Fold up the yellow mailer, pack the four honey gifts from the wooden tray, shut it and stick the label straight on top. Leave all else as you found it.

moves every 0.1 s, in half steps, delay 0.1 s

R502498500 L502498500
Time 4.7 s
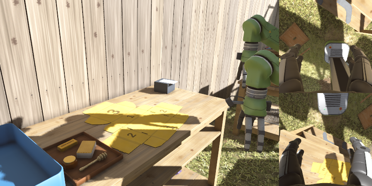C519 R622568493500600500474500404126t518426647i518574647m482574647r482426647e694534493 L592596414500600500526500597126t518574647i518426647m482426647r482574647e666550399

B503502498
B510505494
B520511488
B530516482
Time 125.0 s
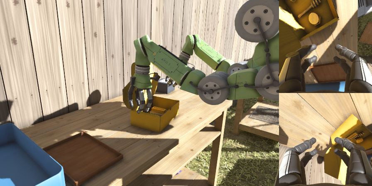C519 R542583548454589490511495401048t519468646i518532647m482532646r482468646e618557502 L495586459489599505535508407048t519532646i518468646m482468647r482532647e560555415

R490496516500468504500 L486494480500586518500
R490494516498470506500 L486494482500586516500
R490494514498470506500 L486494482500586516500
R490494514500468506500e480474532 L484494484500586518500e498512494
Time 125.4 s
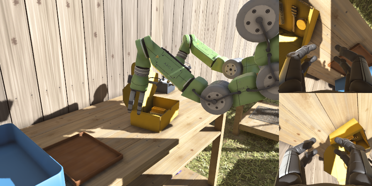C519 R539583551455587479533495406048t519468646i518532647m482532646r482468646e613554509 L491585456483597514474509404048t519532646i518468646m482468647r482532647e561561412

R490494514500468506500 L482494486502586518500
R490494514500470506500 L482494488504586516500
R488496514500470504500 L480494488506586514500
R488494516500468504500 L476492492508586514500
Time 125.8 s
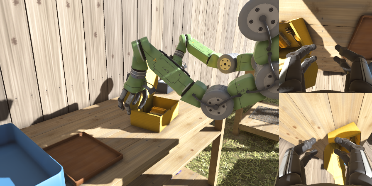C519 R537582554458585468554496416048t519468646i518532647m482532646r482468646e609548516 L488584454484595527422505437048t519532646i518468646m482468647r482532647e558563410

R488494516500468506500 L472492496510586512500
R490496514498470506500 L468492500512586510500
R490494514500470506500 L462490508518584506500
R490494514500468504500 L454488518524584500500
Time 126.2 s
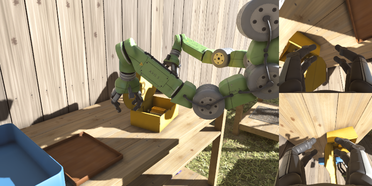C519 R534581557463583458572497431048t519468646i518532647m482532646r482468646e603542523 L482583454499591541400501495048t519532646i518468646m482468647r482532647e547559410

R488494514500468504500 L448488524526582494500
R488494514500472504500 L450488526526576492500
R494496508500482504500 L470490518518548496500
L492494506
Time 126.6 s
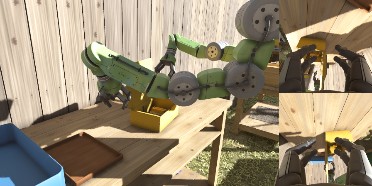C519 R532580560470582451585499448048t519468646i518532647m482532646r482468646e598535530 L472581459529582549413501549048t519532646i518468646m482468647r482532647e527547413

Le502472502
Le504472502
hold
Le500470502
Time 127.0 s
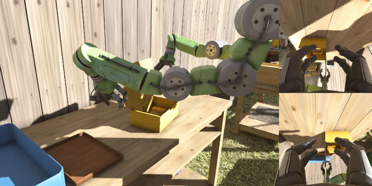C519 R532580560470582451586500449048t519468646i518532647m482532646r482468646e598535530 L472580459529582549414500552048t519532646i518468646m482468647r482532647e527547413

R496502500 L498500502
L500500502
hold
hold
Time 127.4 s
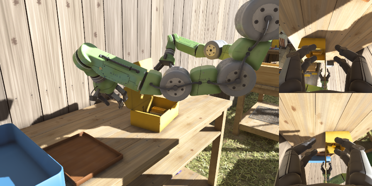C519 R531580560470582450586500449048t519468646i518532647m482532646r482468646e598535530 L471580460529582549414500551048t519532646i518468646m482468647r482532647e527547413

Le500468502
Le500468502
hold
hold
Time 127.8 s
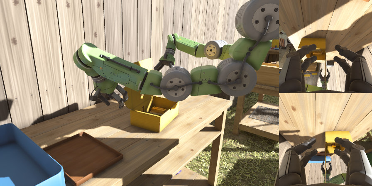C519 R532580560470582451586500449048t519468646i518532647m482532646r482468646e598535530 L472580460529582549414500551048t519532646i518468646m482468647r482532647e527547413

R492498480t500504500i500495500m500495500r500505500 L512498518t500496500i500505500m500505500r500495500
R482498460 L524498536e510500516
R474498446t500504500i500495500 L532498548500502500500t500496500m500505500r500495500
R472498446t500504500i500495500m500496500r500504500 L534498550t500496500i500505500m500505500r500495500
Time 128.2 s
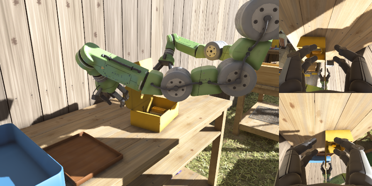C519 R529580555470582451586500448041t519471646i518529647m482529646r482472646e597537526 L474580465529582549414500551041t519529646i518471646m482471647r482529647e529548415

R474500452t500504500i500495500m500496500r500504500 L530500546t500496500i500505500m500505500r500495500
R478498460t500504500i500495500m500496500r500504500 L524498538t500496500m500505500r500495500
R486500472t500504500i500495500m500496500r500504500 L518498524t500496500i500505500m500505500r500495500
R492498482t500504500i500495500m500496500r500504500 L512498514t500496500i500505500m500505500r500495500
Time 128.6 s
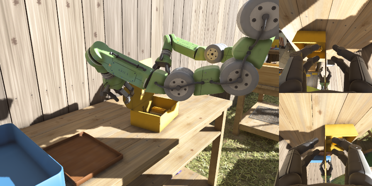C519 R523580545471582451586500448031t519476646i518523647m482524646r482476646e596540522 L480580474530582549415500552032t519524646i518476646m482477647r482523647e532549418

R498498492t500504500i500495500m500496500r500504500 L508498506t500496500m500505500r500495500
Rt500504500i500495500m500496500r500504500 Lt500496500i500505500m500505500r500495500
Rt500504500i500495500m500496500r500504500 Lt500496500i500505500m500505500r500495500
Rt500504500i500495500m500496500r500504500 Lt500496500m500505500r500495500
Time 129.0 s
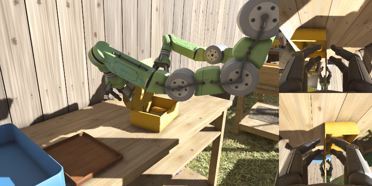C519 R522580544470582451586500449021t519481646i518518647m482520646r482481646e596540521 L481580475530582549415500552021t519519646i518482646m482482647r482518647e532550419

Rt500504500i500495500m500496500r500504500 Lt500496500i500505500m500505500r500495500
Rt500504500i500495500m500496500r500504500 Lt500496500i500505500m500505500r500495500
Rt500504500i500495500m500496500r500504500 Lt500496500i500505500m500505500r500495500
Rt500504500i500495500m500496500r500504500 Lt500496500i500505500m500505500r500495500
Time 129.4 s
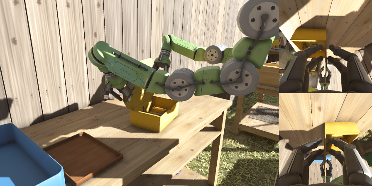C519 R522580544470582451586500449010t519486646i518512647m482515646r482485646e596540521 L481580475530582549415500552011t519515646i518487647m482488647r482512647e532550419

Rt500504500i500495500m500496500r500504500 Lt500496500i500505500m500505500r500495500
Rt500504500i500495500m500496500r500504500 Lt500496501i500505500m500505500r500494500
Rt500504501i500496500m500496500r500504500 Lt500496501i500505500m500505500r500499500
R502498498500502500500t500499500i500499499m500496500r500504500 L502498498500498500500t500495500i500500499m500500499
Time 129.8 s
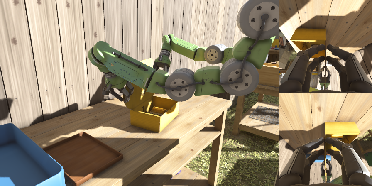C519 R522580544470582451586500449001t519490646i518507647m482511646r482489646e596540521 L481580475530582549415500552002t519510647i518492647m482492647r482508648e532550419

R506498496500510500500i500500499m500496500r500505500 L506498496500490500500t499498499i500502499m500504498r500495498
R510500492500520500500m500495500r500499500 L512500494500480500500t499492496i500513494m500514493r500484493
R516500488500530500500t499501500i500498499m500499500r500502499 L518500492500470500500t500485491i500524487m500526486r500475486
R518498486500536500500t500509497i500488495m500489495r500512494e534554470 L520498492500464500500t500480489i500529483m500532481r500470482e546524482
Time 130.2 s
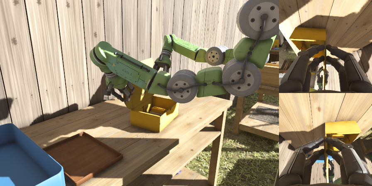C519 R523580544466582454580500440002t519488646i518507646m482507647r482491647e600544518 L482580475525582552410500543000t518508647i518493646m482493647r482507647e537553417

R518498482500542500500t500517492i500478488m500480488r500523487 L524498492500458500500e554524482
R518500480500546500500t500521489i500473484m500473483r500529483 L526498494500454500500i500527484m500530482
R516498478498548500500r500527484 L528498496500450500500i500526484
R516498474498550500500i500476485r500526485 L528498498500448500500
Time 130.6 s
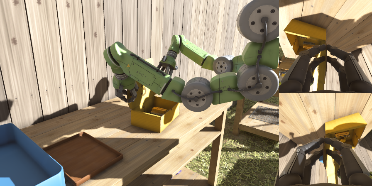C519 R527580541453582467558500419000t519490646i518503645m482506646r482493645e608558509 L486580473507582557401500514000t518508646i518495646m482493647r482506646e550559413

R512498472498552500500 L528498502500448500500
R510498470500554500500 L530498504502448500500
R508498470500554502500 L530498506502448500500
R504498470498552502500 L530500510500448498500
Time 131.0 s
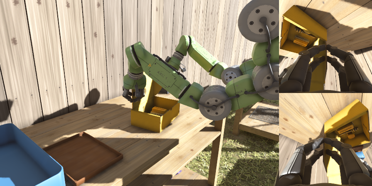C519 R529580536445582487524500403000t519490646i518503645m482506646r482493646e616566498 L491580474486582556403499476000t518507646i518495646m482494646r482506647e564564409

R500498470498552500500 L528500514500446498500
R498498472500552500500 L526500516502446500500
R496500470500552500500 L524500518502448500500
R494498470500552502500 L524500518500448500500
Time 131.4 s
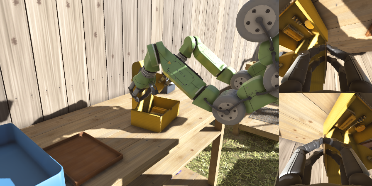C519 R529580531444582508486500401000t519491646i518503645m482506646r482493646e621569491 L495580476466582546419500441000t518507646i518495646m482494646r482506647e572566407

R490498472500552502500 L522500520500450500500
R488498474500548500500 L520500522500452500500
R488498478500542500500 L516500520500458500500
R490500482500534502500 L514500516502466502500
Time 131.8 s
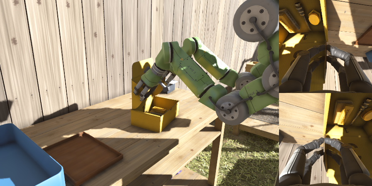C519 R528580526450582528452500412000t519491646i518503645m482506645r482493646e621569488 L499580479452582532445500416000t518507646i518495646m482494646r482507647e573565409

R502506486506520510500 L516506506506480508500
R514512486512508520500 L520514496512492518500
R524520484518500530500 L526522488518498528500
R528526482522500536500 L530528484522500536500
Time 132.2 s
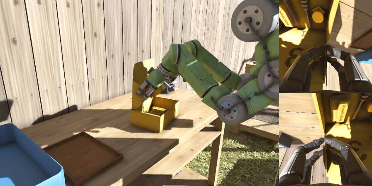C519 R528582524447575538441499420000t519491646i518503645m482506645r482493646e630574485 L501582480441575529456501410000t518507646i518495646m482494646r482507647e579569402

R526530482524500540500 L528532484524500540500
R524534484524500542500 L526536484524502542500
R520538486524500540500 L522540486524502540500
R518536488524500538500 L518540490522500538500
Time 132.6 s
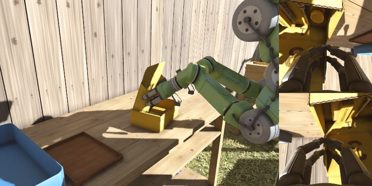C519 R533588521429551549441496419000t518491646i518503645m482506646r482493646e653577483 L506587477423550540456504410000t518507646i518495646m482494647r482506647e589572382

R514534490520498534500 L514536492520500534500
R510528492516498528500t500520489m500475485r500526486 L512532496516502526500
R504516494510498518500 L508520498510502516500
hold
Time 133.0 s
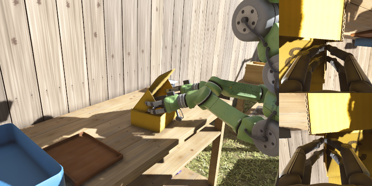C519 R536593520421528554443494418000t518491646i518503645m482506645r482493646e663577484 L509593475415527546454506411000t518507646i518495646m482494647r482507647e590574375

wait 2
Lt500490495i500514493m500516492r500484492
Lt500501500i500501500m500501500r500499500
Li500499500m500499500r500501500
Lt500501500i500498500m500498500r500501500
Lt500501499m500498499r500501499
Lt500502499i500497499m500497499r500502499
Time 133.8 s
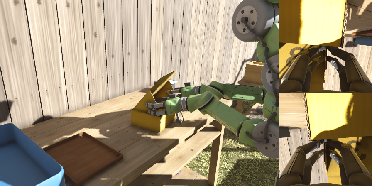C519 R536593519420526554443494418000t518491646i518504645m482506645r482493646e663577484 L509593475415526546454506411001t518510647i518493646m482492647r482510648e590574375

Lt500508500i500491500m500491500r500509499
Lt500516500i500485501m500486501r500516499
Lt500522499i500482501m500482500r500519499
Lt500522499i500482501m500482500r500517500
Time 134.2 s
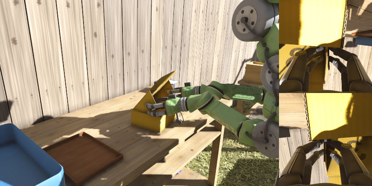C519 R536593519420526554443494418000t518491646i518504645m482506646r482493646e663577484 L509594475415526546454506411023t518522647i518483646m482482647r482520646e590574375

Lt500509500i500487500
Lt500500501
Lr500502500
hold
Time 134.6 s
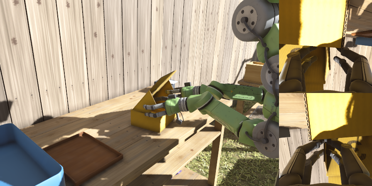C519 R536593519420526554443494418000t518491646i518504645m482506646r482493646e663577484 L509594475415526546454506411051t518535646i518468647m482468647r482533646e590574375

hold
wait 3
L512496492
Rt501520489i499475485m499476486r499526485 L534490482
L556482466
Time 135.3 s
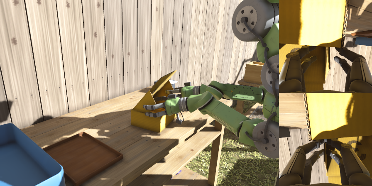C519 R536593519420526554443494418000t518491646i518504645m482506646r482493646e663577484 L510593474415526546454506411050t518533647i518467647m482467647r482533646e589573372

L570474452
L552462432
L506450412
L478448414494504500500
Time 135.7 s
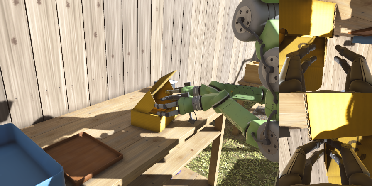C519 R536593519420526554443494418000t519491646i518504645m482506646r482493646e663577484 L522587463415526546454506412050t518533647i518467647m482467647r482533646e587565356

L476454440482510502500
L480458466476516504500
L480460476474518506500
L482458482470520508500
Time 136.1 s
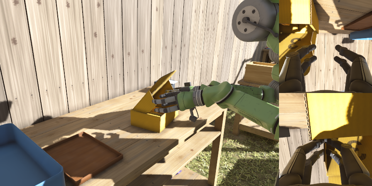C519 R535593519420526554443494418000t519491646i518504645m482506646r482493646e663577484 L517578451419532549447495416050t518533647i518467647m482467647r482533646e610556357

Re500498500 L484458492464524508500e564514570
R500502500 L488458504460528508500e532526574
L492458512454534508500e500528572
L492454518446540510500e464534572
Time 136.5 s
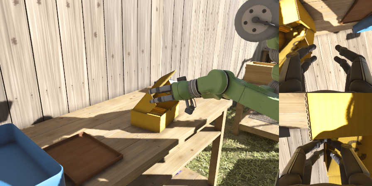C519 R536593519420526554443494418000t519491646i518504645m482506646r482493646e663576484 L514569450425540553435471430050t518533647i518467647m482467647r482533646e619560371

Re500496500 L492450524438544510500e426538574
Re500502500 L492450526434544510500e394536577
L492450526434544508500
L492452530432544508500
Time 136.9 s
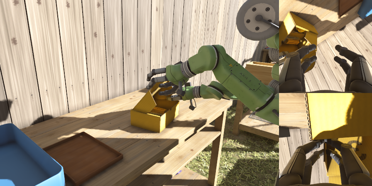C519 R536593519420526554443494418000t519491646i518504645m482506646r482493646e663576484 L513559455438558552423443472050t518533647i518467647m482467647r482533646e599566386

L494454538432544506500
L498456554432544504500
L504464574438540500500
L513484600452530494500e425446606
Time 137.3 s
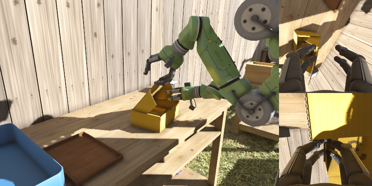C519 R536593519420526554443494418000t519491646i518504645m482506646r482493646e663576484 L512551464449578537425439526050t518533647i518467647m482467647r482533646e577555404

Rt500521488i499475485m499475485r499525485e500502500 L519502618468516488500e441456606
L521514620480506484500e457466600
L523520610488502484500
Ri499475485m499475485r499525486 L520522594492500484500
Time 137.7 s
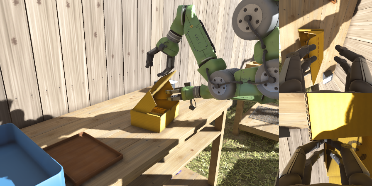C519 R536593519420526554443494418000t519491645i518504645m482506646r482493646e663576484 L516551487460589523424454546050t518533647i518467647m482467647r482533646e567547425

L520522572494500488500
L522520540498500492500
L526520512500500494500
L526520494
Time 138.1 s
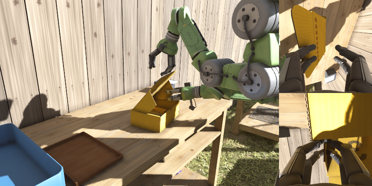C519 R536594519420526554443494418000t519491645i518504645m482506646r482493646e663576484 L521555501467592520421462548050t518533647i518467647m482467647r482533646e566544431

L524520488500500498500
L520520486498500498500
L518520488496498496500
L516524488496500494500m500497500
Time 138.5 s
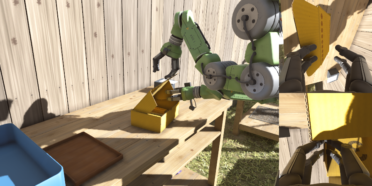C519 R536594519420526554443494418000t518491645i518504645m482506646r482493646e663576484 L525559499469593519420464548048t518533647i518469646m482470646r482533646e569545428

Ri499475485m499475485r499524486 L514528490i500497500m500496500
Ri499475485m499475486r499524487 L512534490498500498500i500496500m500495500
Ri499475485m499475485r499524487 L510536492m500493501
L508538494498500498500i500493501m500492501
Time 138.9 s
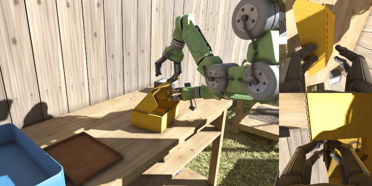C519 R536594519420526554443495418000t518491645i518504645m482506646r482494646e663576484 L528564497471594517419467549046t518533647i518471645m482472645r482533646e570548426

L504538496i500492502m500490502
Ri499475485m499475485r499524487 L500536498i500491502
Ri499475485m499475485r499524487 L498530498i500491502m500490502
Ri499475485m499475485r499524487 Li500492502
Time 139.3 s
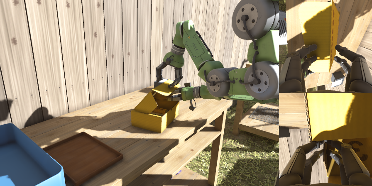C519 R536594519420526554443494418000t518491646i518504645m482506646r482493646e663576484 L529571497472595517419468549049t518533647i518468646m482465647r482533646e570551425

Ri499475485m499475485r499524487 Lm500499500
Ri499475485m499475485r499524487 Lm500505499
Ri499475485m499475485r499524487
Rt500513494i499484492m499484492r499515493
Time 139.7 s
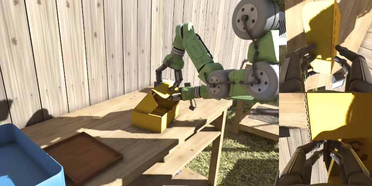C519 R536594519420526554443494418000t518491646i518504645m482507646r482494646e663576484 L529572497472595516419468549052t518533647i518465647m482464647r482533646e570551425

Rt500502499i500497499m500497499r500503499 Li500497500m500502500
Rt500499500i500501500m500501500r500499500 Li500498500
Rt500499500i500501500m500501500r500499500 Li500499500m500501500
Rt500499500i500502500m500501500r500498500
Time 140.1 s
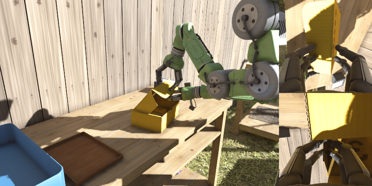C519 R536594519420526554443494418001t518489646i518505646m482509646r482492646e663576484 L529572497472595516419468549053t518533647i518464647m482466647r482533646e570551425

Rt500498500i500502500m500502500 Li500500501
Rt500492500i500512500m500509500r500491500 Li500501500
Rt500485500i500517501m500516500r500486500 Li500502500
Rt500477499i500521501m500519500r500481500
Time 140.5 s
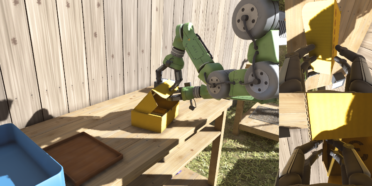C519 R536594519420526554443494418017t518481646i518514646m482516646r482485646e663576484 L529572497472595516419468549053t518533647i518464647m482467647r482533646e570551425

Rt500481500i500521501m500519500r500480500 Li500503500
Rt500483500i500520500m500519500r500480500
Rt500485501i500520500m500519500r500481500 Li500504500
Ri500515500m500515500r500485500 Li500505500
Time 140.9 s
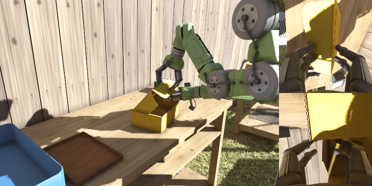C519 R536594519420526554443494418065t518457647i518538647m482538647r482462647e663576484 L529572497472595516419468549053t518533647i518464647m482467647r482533646e570551425

Rt500495500
Li500505500
hold
Li500504499
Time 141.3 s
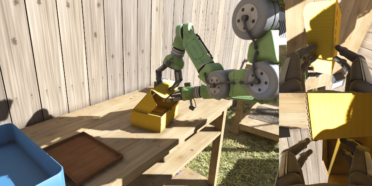C519 R536594519420526554443494418078t518452647i518547647m482547647r482453647e663576484 L529572497472595516419468549050t518533647i518467647m482467647r482533646e570551425

hold
hold
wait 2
Li500501500
R508496494
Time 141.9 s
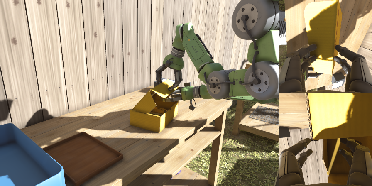C519 R536594519420526554443494418078t518452647i518547647m482547647r482453647e663576484 L529572497472595516419468549049t518533647i518468646m482467647r482533646e570552424

R524492482
R546484470
R564478460 Li500500501
R576478476500500494500
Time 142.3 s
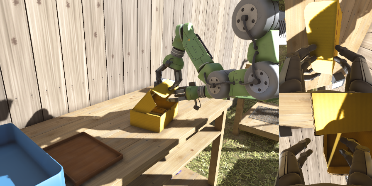C519 R544591514420526554443494418079t518452647i518547647m482547647r482453647e671572489 L528572497472595516419468549049t518533647i518468646m482467647r482533646e570551425

R582482526496500482500
R574488570492500472500
R548490584492502470500
R522490580492502470500
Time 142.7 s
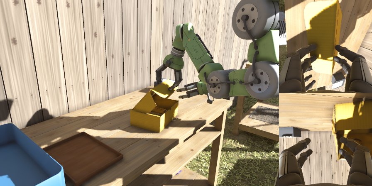C519 R559589524426542553442500419079t518452647i518547647m482547647r482452647e680565474 L529572497472595516419468549049t518533647i518468647m482467647r482533646e570551425

R496496578488500466500 Li500499500
R456504578482500458500
R420508578478502452500
R394512573472502448500 Li500498501
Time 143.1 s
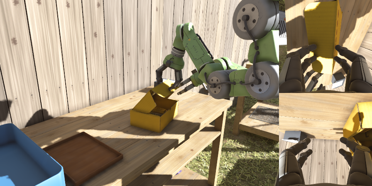C519 R552590541441566547442507419079t518452647i518547647m482547647r482452647e651573474 L529572496472595517419468549049t518533647i518468646m482467647r482533646e570552425

R384518563464500448500
R382520545456498452500
R388522531452496456500
R398524515454494462500
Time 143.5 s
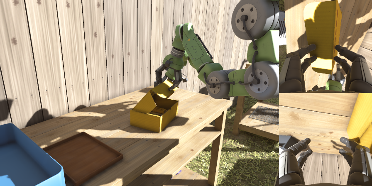C519 R528595551468592523445502416079t518452647i518547647m482547647r482452647e609566499 L528572497472595516419468549051t518533647i518466647m482467647r482533646e570551425

R408524504456492468500
R412528494456492472500 Li500501500
R418532466460494480500
R424536434466496490500
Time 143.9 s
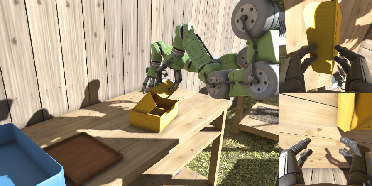C519 R510601549488599492449487415079t518452647i518547647m482547647r482452647e583550514 L528572497472595516419468549051t518533647i518466647m482467647r482533646e570552424

R440536414474498500500
R460528410482500506500 L502500498i500501499
R486524420488500506500 Li500502499
R502520432492500506500
